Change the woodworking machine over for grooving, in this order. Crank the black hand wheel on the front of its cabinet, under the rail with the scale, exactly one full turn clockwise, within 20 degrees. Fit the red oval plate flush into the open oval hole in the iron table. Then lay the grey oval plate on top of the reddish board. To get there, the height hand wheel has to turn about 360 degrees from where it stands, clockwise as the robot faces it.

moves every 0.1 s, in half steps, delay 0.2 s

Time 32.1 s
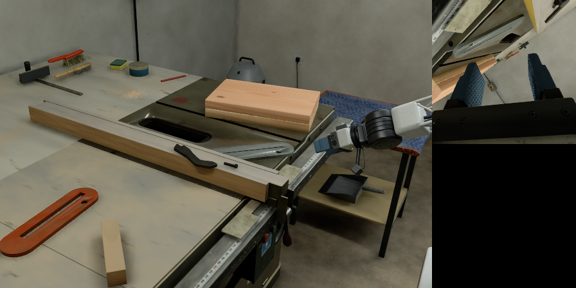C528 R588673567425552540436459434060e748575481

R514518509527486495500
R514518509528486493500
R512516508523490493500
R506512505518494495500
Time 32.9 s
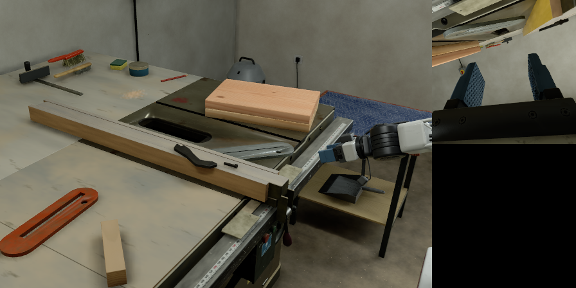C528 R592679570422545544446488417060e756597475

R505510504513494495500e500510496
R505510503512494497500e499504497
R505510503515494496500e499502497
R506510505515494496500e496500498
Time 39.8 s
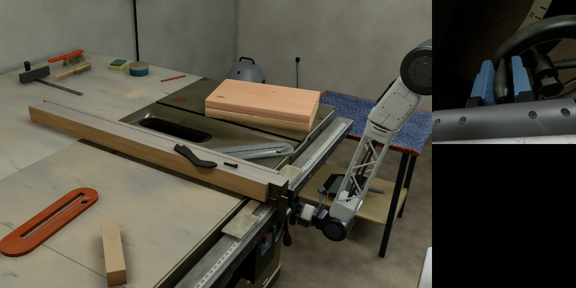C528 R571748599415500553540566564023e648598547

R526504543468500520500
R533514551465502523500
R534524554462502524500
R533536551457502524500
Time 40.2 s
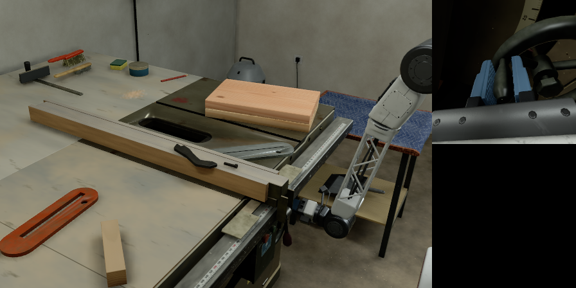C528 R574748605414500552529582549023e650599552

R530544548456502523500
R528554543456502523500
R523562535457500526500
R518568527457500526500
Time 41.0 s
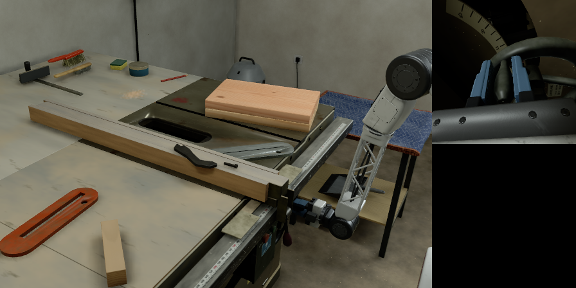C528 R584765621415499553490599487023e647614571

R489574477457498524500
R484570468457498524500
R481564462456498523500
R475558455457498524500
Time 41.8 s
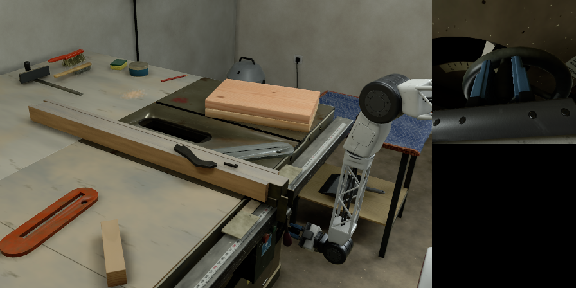C528 R579790613415500553457561433023e631635575

R465516439457498526500
R463506438458498527500
R463498438459498525500
R463486438459498525500
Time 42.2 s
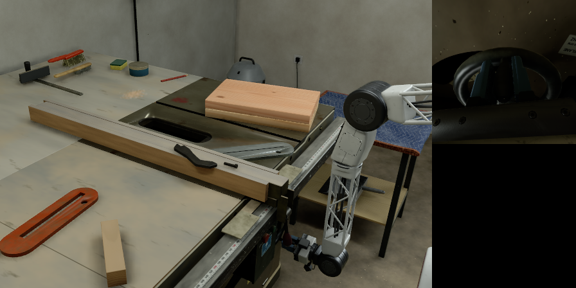C528 R573795603415500553449527419023e620639570

R464478441458498527500
R467470444458498527500
R469462449458498527500
R473454456458498527500
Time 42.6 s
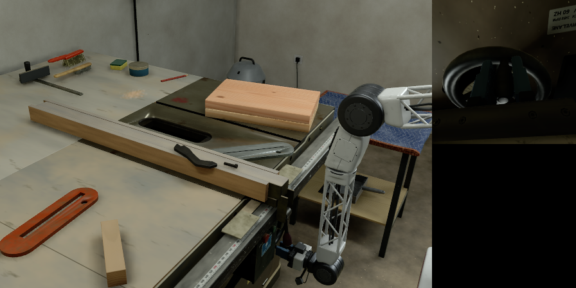C528 R566792591415500553447490416023e614635560

R475446459458498527500
R478440467459500525500
R484436474458500527500
R488432483458500527500
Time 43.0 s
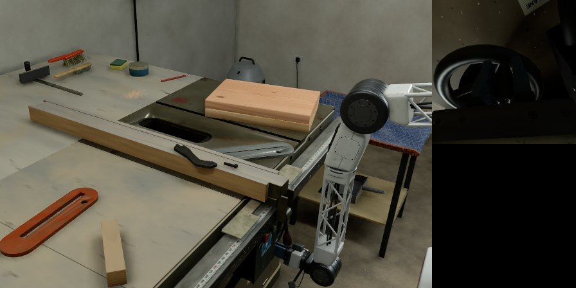C528 R561784583415500553453453425023e614626551

R494430490460500527500
R498430499458500527500
R502430505457500528500
R506430514460500527500
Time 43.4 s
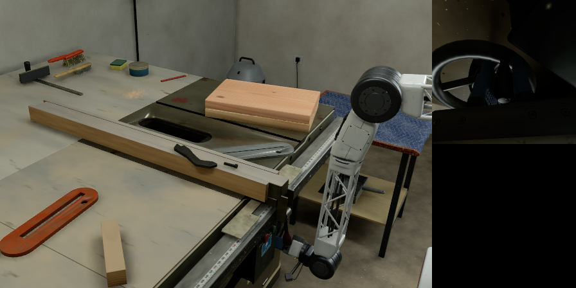C528 R560771580415501553465424445023e619614546

R512434521461500526500
R517440530461500526500
R520444536460500527500
R526452543458500527500
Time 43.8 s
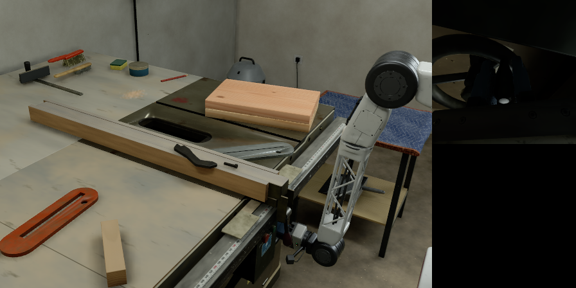C528 R561759583415501553483405473023e628603546

R528458549458500527500
R529468550462502524500
R528476547467502522500
R525484541474502516500
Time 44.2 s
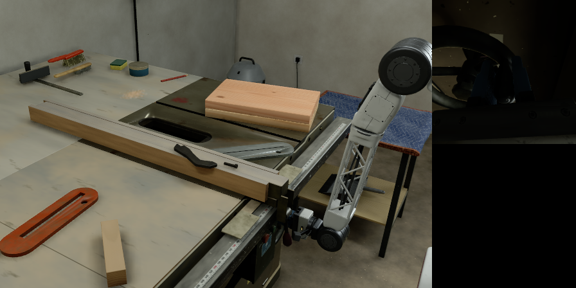C528 R566750591415500552503400505023e636596550

R519490534483502512500
R512494521493502505500
R507496512
hold
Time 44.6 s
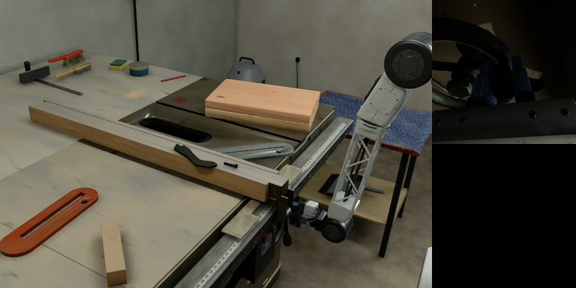C528 R570748598415500552515404524023e639595553

hold
hold
R500500500500500500500
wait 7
R500500500500500500533
hold
hold
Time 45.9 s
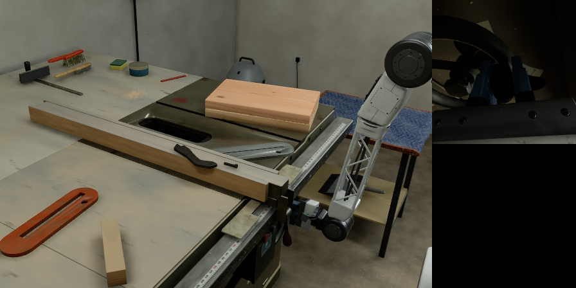C528 R570748598415500552515404525023e639595553

hold
hold
hold
R504500497
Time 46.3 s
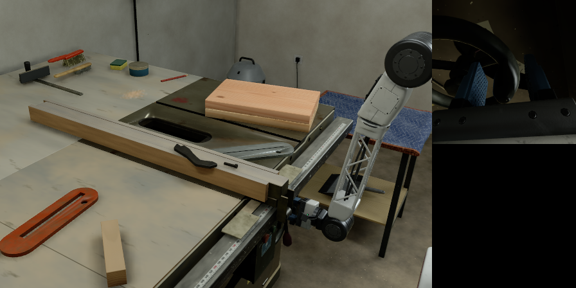C528 R570748598415500552515404525056e639595553

R523498489504500497500
R548496479
R569496462
R581490452501502498500
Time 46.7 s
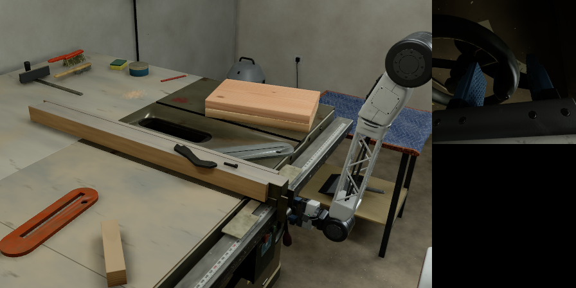C528 R574748597415500552514404524056e641594552

R574460453503504493500
R556428463506508487500
R527400477508512484500
R502384492508514484500
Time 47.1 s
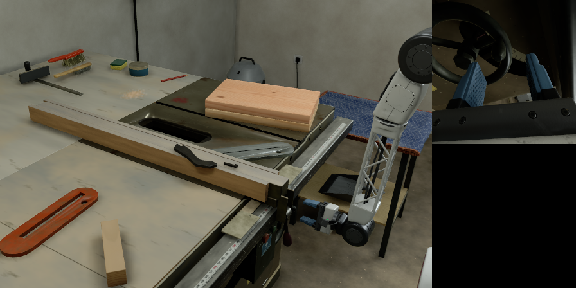C528 R589742588416502554511403522056e651584544

R489376499505514485500
R487376498503516488500
R487376498502516492500
R487376498500514496500
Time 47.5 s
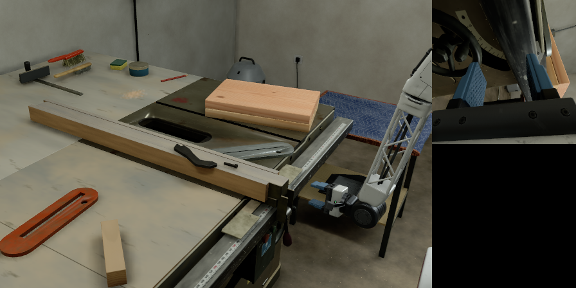C528 R590718586422509562502401517056e669562527

R482378496494514499500
R474380494489514499500
R459388489483510498500
R442396483479506499500
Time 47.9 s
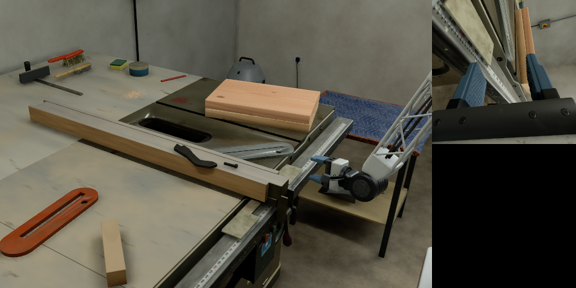C528 R587693585430513570501402519056e690548513

R422412473470504497500
R405426467462500495500
R386448460457494493500
R377466456456490490500
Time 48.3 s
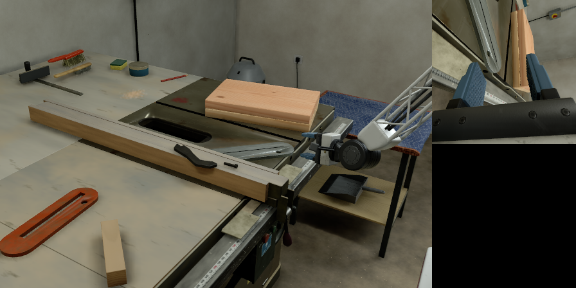C528 R573672580433527569500407537056e701539507

R370486453457488488500
R370498453459488489500
R381504456462486491500
R394504462465486494500
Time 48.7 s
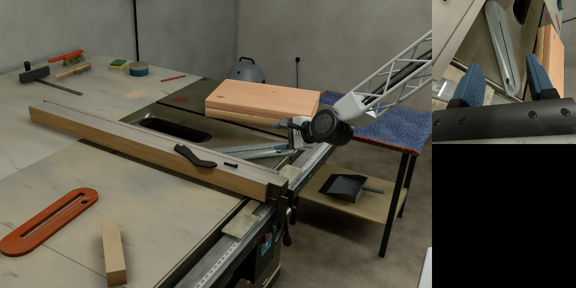C528 R547666571432551553491423563056e688535510

R402504464467486495500
R406506466467488495500
R409504467469488496500
R402504464466484497500
